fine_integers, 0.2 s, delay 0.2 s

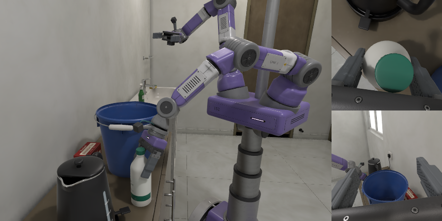R 246 -418 569, 93 37 -7, 37 -92 14, 94. L 649 -46 129, 47 -8 -88, -16 -99 0, 69. Camera 1022 512 528, -63 -73 -28, -76 65 2
24616,-41822,56862,-21121,-5619,-20257,9400,64922,-4633,12872,29996,-2454,7536,6923

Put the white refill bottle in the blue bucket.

24625,-41820,56863,-21122,-5619,-20256,9400,64922,-4632,14972,29999,-2462,7537,5924
